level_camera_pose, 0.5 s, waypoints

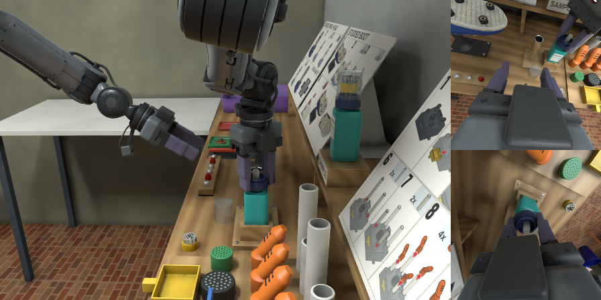R 55 341 744, 1 100 0, -88 1 -48, 45. L -81 312 873, 85 53 -6, -7 0 -100, 68. Base. Camera 477, -1 34 94, 100 3 0
R514585436501600500412501452045 L480578468585553494493500400068 B500500500

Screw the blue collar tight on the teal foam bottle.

R514585436501600500412501452060
